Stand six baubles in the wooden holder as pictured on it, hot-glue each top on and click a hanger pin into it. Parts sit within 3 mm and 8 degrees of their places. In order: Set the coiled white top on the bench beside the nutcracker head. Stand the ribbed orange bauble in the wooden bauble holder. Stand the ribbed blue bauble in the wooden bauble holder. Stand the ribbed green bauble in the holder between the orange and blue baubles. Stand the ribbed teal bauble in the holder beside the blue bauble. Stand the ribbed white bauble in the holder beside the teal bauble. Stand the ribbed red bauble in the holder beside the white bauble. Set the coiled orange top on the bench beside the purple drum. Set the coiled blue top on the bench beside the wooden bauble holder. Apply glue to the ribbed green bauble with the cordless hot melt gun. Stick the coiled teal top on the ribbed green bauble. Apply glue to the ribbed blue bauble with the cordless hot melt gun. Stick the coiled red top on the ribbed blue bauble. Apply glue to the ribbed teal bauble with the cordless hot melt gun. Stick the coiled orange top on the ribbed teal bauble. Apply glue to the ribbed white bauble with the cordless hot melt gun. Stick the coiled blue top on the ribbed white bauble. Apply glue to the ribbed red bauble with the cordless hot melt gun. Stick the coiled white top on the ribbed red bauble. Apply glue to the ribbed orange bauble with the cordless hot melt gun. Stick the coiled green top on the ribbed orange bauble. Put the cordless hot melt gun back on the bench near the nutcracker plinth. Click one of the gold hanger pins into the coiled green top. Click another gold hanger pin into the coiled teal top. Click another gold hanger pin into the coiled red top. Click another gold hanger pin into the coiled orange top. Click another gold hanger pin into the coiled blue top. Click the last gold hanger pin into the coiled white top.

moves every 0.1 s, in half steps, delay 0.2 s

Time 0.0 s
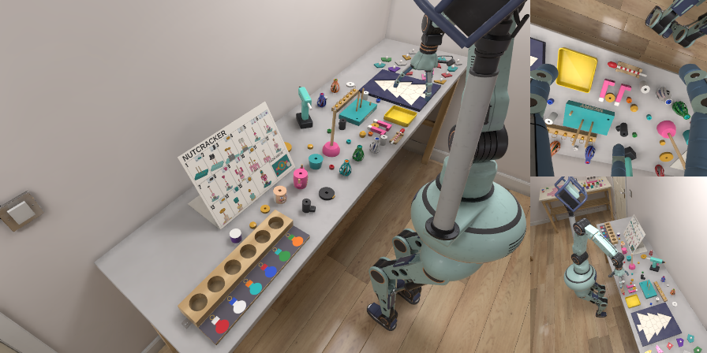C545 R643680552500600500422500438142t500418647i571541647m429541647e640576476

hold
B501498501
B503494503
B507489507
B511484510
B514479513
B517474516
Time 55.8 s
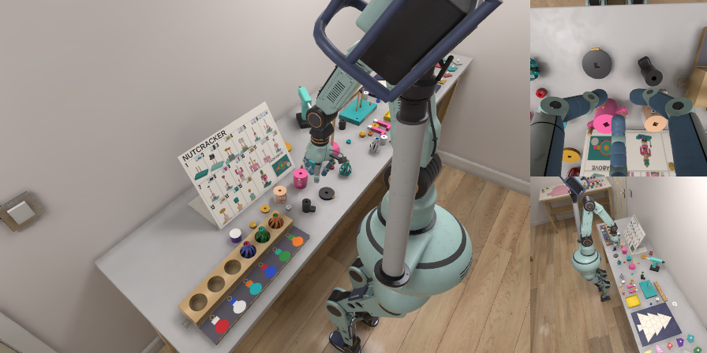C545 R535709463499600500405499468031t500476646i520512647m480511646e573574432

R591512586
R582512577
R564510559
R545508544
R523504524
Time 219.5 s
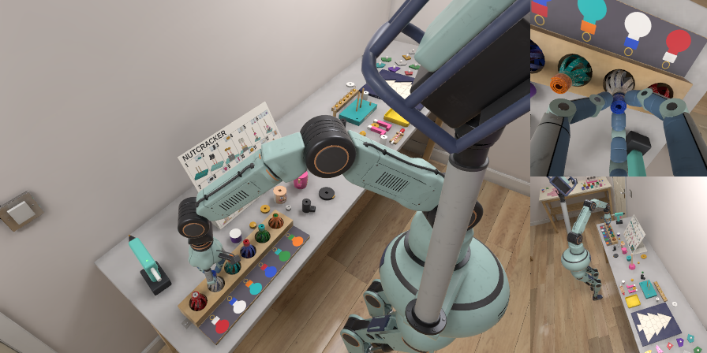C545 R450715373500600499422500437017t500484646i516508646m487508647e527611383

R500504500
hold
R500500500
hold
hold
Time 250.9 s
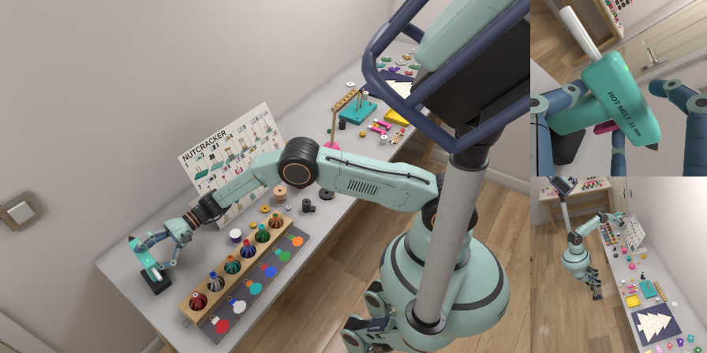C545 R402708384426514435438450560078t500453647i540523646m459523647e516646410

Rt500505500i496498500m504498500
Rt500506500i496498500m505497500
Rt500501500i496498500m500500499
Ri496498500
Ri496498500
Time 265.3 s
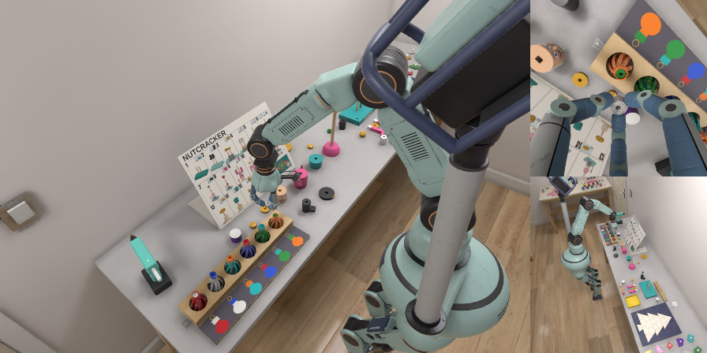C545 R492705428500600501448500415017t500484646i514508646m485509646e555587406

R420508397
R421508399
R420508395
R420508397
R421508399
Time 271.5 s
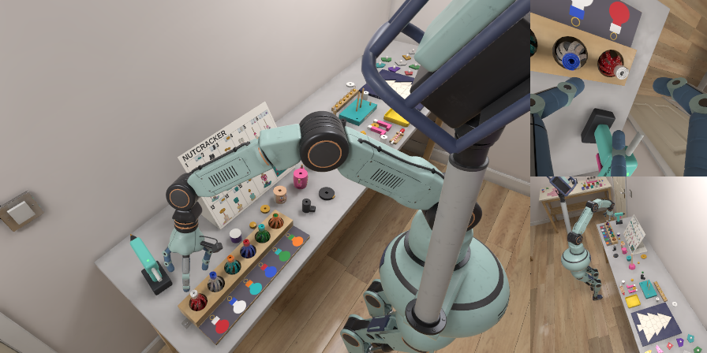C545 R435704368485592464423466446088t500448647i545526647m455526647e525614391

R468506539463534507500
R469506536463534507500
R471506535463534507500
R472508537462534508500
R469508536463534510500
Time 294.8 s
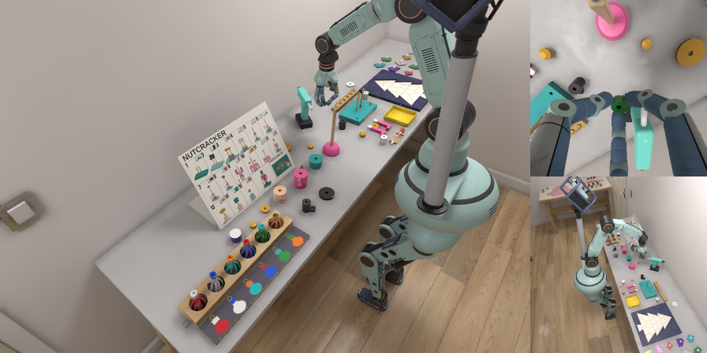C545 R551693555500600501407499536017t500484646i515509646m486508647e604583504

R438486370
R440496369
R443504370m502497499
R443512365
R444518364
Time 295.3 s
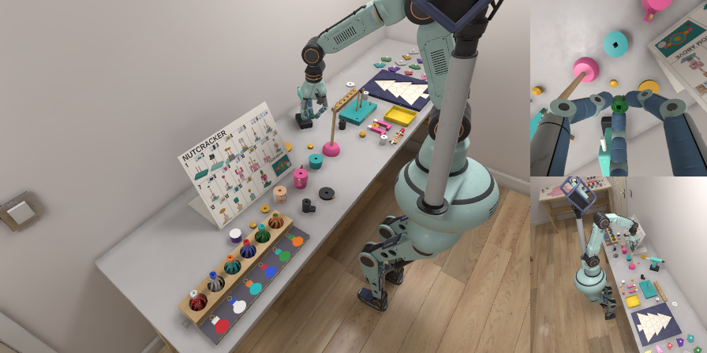C545 R534685518500600501407500536017t500484646i515509646m486508647e604579491

R445524366
R448530367
R448536367
R448538367
R446540368
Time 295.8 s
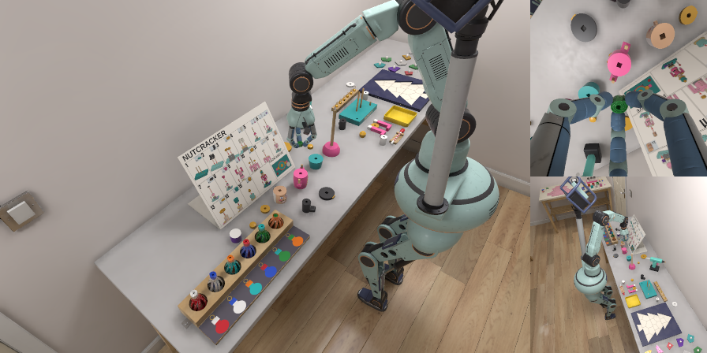C545 R520690482500600501407500536017t500484646i515509646m486507647e595581482

R447542370
R446544373
R447544379i498498499m503499498
R452544392
R458540409
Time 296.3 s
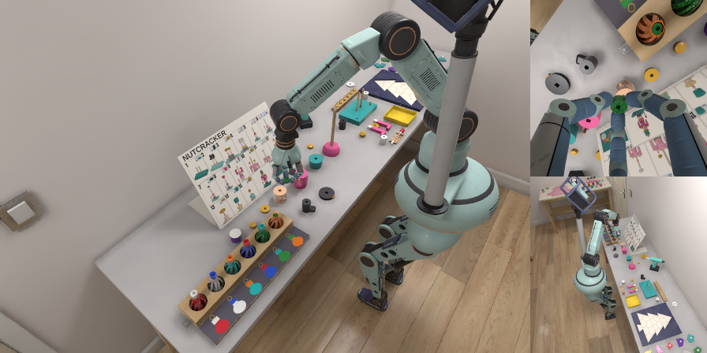C545 R506701447500600501407500536017t500484646i515509646m486507647e579592468

R468530433
R478522453
R490512476
R496506493
hold
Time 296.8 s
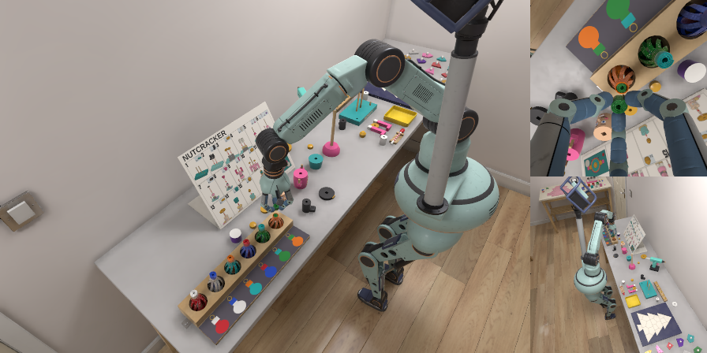C545 R498708428500600500407500536017t500484646i515508646m486508646e569604456

hold
R498520501
R497540504
R497540504
R498528501
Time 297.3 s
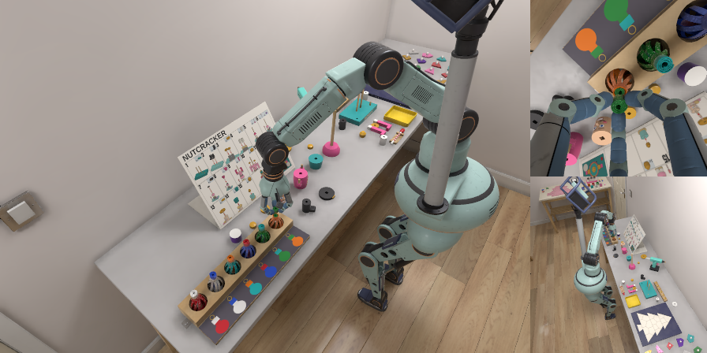C545 R497712427500600500407500536017t500484646i515508646m486508646e568605455

R500516500
hold
hold
hold
Ri497500499m502498499
hold
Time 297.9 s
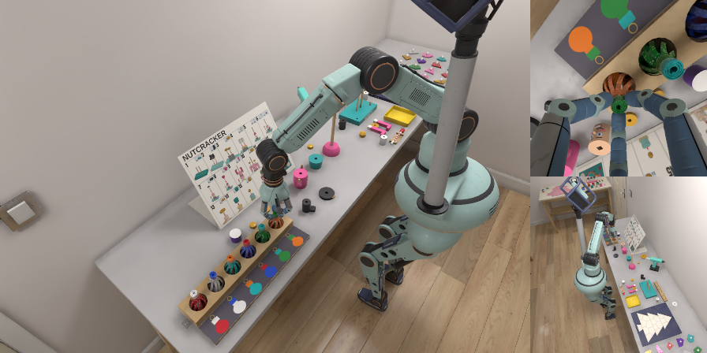C545 R497717427500600500407500536017t500484646i515508646m486508646e566608455

hold
R500496500
R500490500
R498490501
R499494503
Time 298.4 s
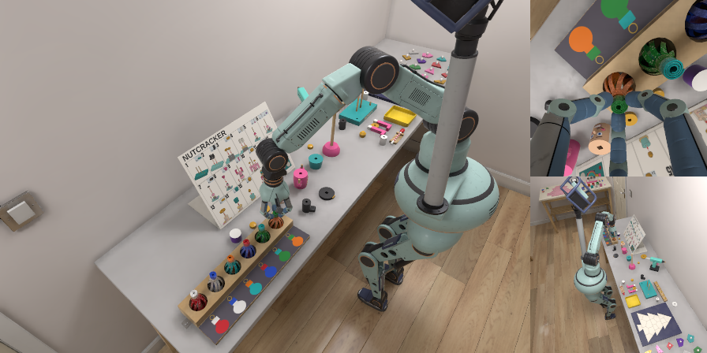C545 R497716427500600500407500536017t500484646i515509646m486508646e566608455

R499498503500502500500
hold
hold
R499508498
R500514496
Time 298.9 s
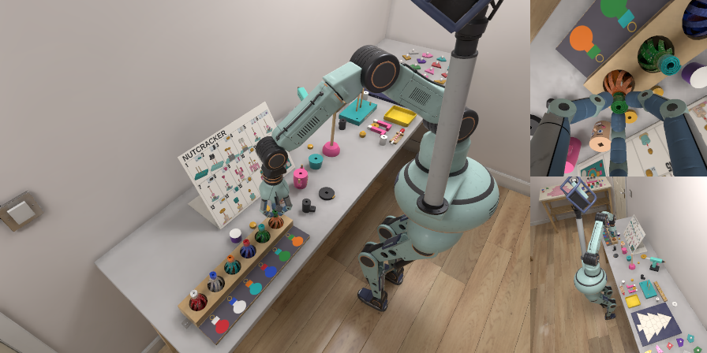C545 R497715428500600500407500537017t500484646i515509646m486508646e566607455

hold
R500504500i497498498
R500502500
hold
hold
hold
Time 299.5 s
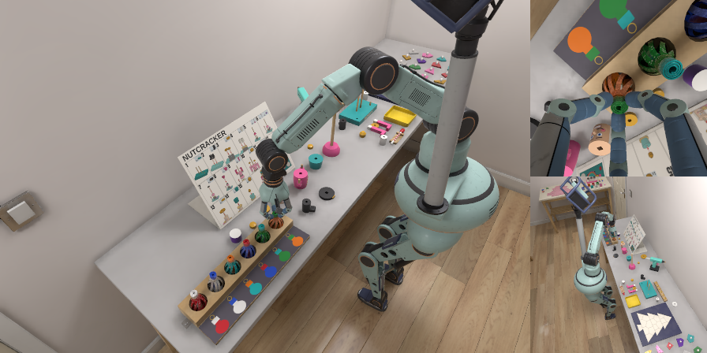C545 R497717427500600500407500537017t500484646i515509646m486508646e565608455

hold
hold
hold
R500496500i498498499
R500490500
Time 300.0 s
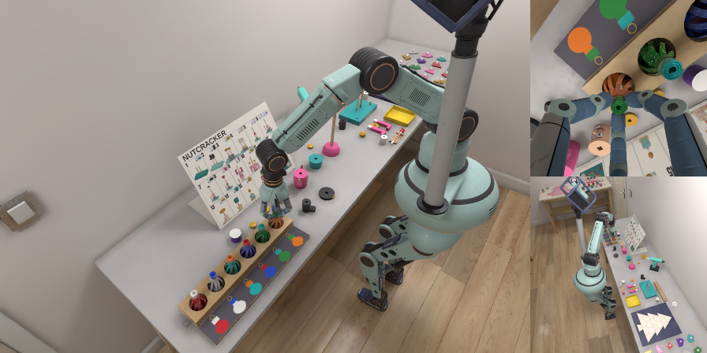C545 R497717427500600500407500537017t500484646i515509646m486508646e565608455

R501490502
R500494504
hold
hold
hold
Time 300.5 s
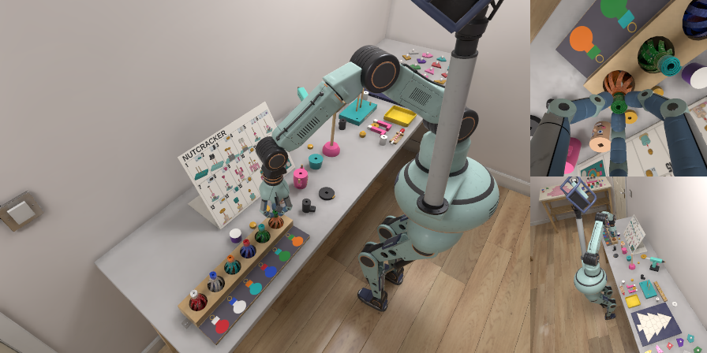C545 R497715428500600500407500537017t500484646i515508646m486508646e566607455

R504472500500504500500
R513452503500512500500
R539472507500528500500
R566508511500544500500
R575530511500550500500
R575542511500552500500
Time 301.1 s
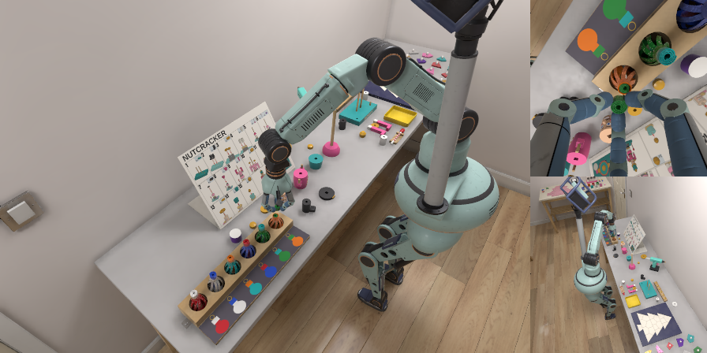C545 R501709428500600500411500546017t500484646i515508646m486508646e570602456

R574546509499552498500
R574548509501552497500
R568544510502548499500
R562540511500544500500
R548530507500534500500
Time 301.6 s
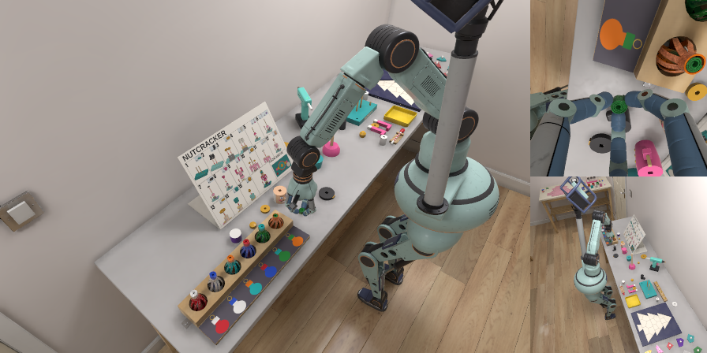C545 R521720431500600500443500582017t500484646i515508646m486508646e576595458

R534520505500522500500
R517510503500512500500
R505504502
hold
hold
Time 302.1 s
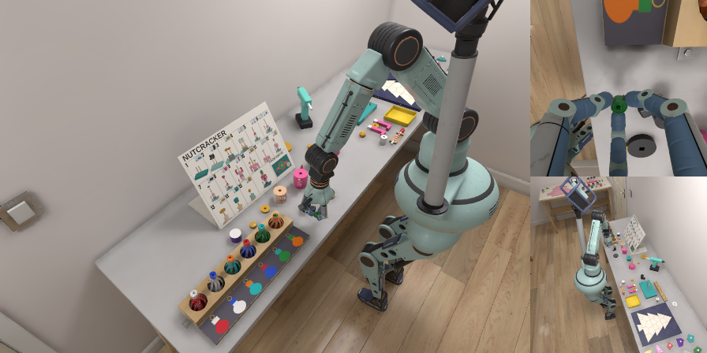C545 R532727433499600500467500594017t500484646i515508646m486508646e578594458

R500526500
R500548500
R499548498
R499536498
R500520500
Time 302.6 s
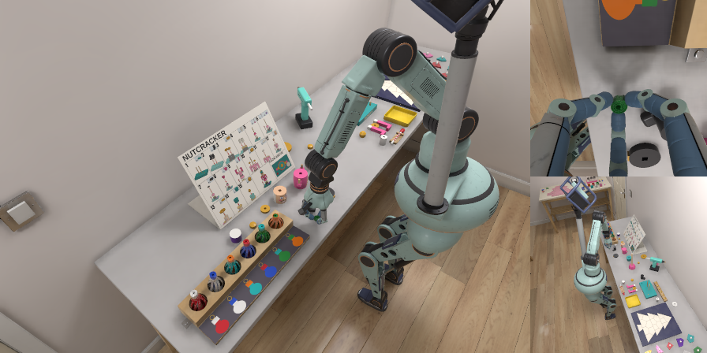C545 R532734433500600500468500595017t500484646i515508646m486508646e575597457

hold
hold
hold
Ri498500500m502499499
Rt500501500i499500500m501500500
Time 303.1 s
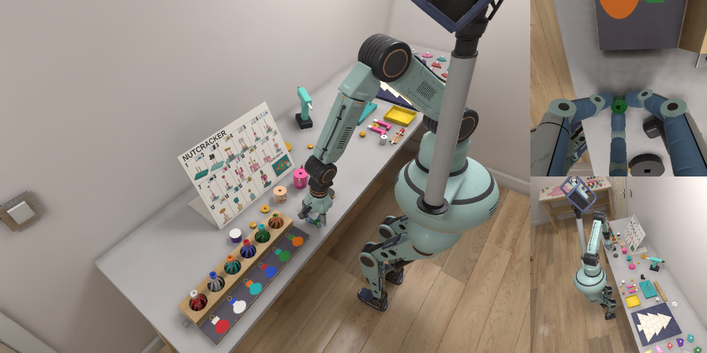C545 R532738433500600500468500595017t500484646i515508646m486508646e572600456

Rt500499500i501500500m499501500
Rt500496500i503501500m497501500
Rt500494500i505502500m495502500
Rt500494500i505503500m495503500
Ri502502500
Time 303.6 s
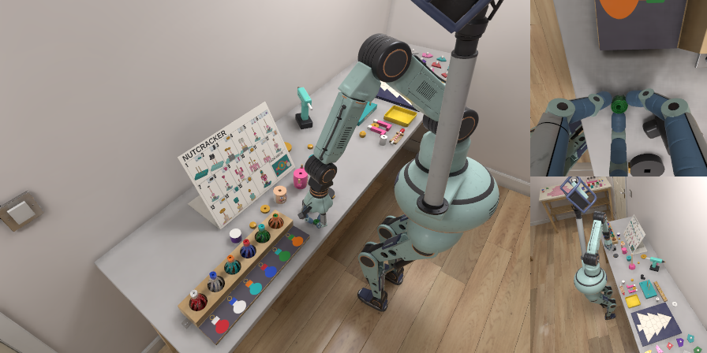C545 R532737433500600500468500595021t500481646i517509646m484509647e572600456

Ri501501500
hold
hold
R501470506t500488500i510506500m489506500
R503438514499500503500t500476500i521512500m479512500
R506416533499496512500t500474500i524514500m476514500
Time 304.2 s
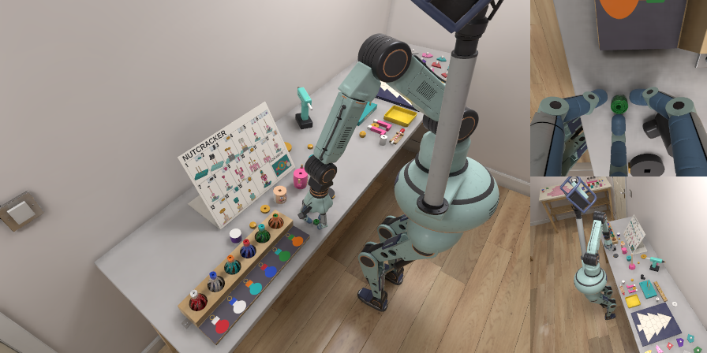C545 R532737433500600500468500595031t500476646i520511646m480511647e572600456

R508408556500494518500i517510500
R509404574499494521500t500492500
R508408581500494522500
R507412588502494521500
R506420591502494521500
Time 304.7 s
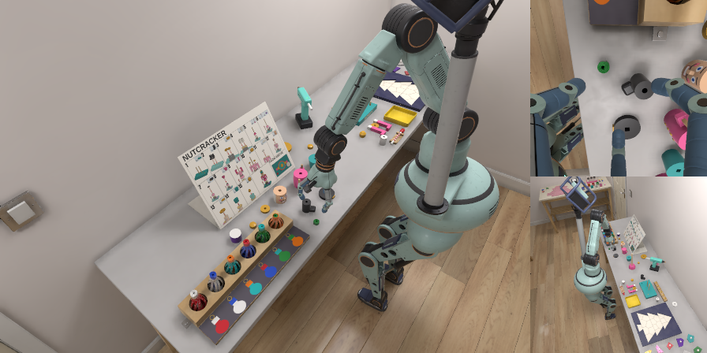C545 R533716445488599499465497594086t500449647i544525647m456526647e589584467

R504426597502492521500
R503430602500492522500
R503436606500494522500
R503440606502494521500
R503442611502494521500
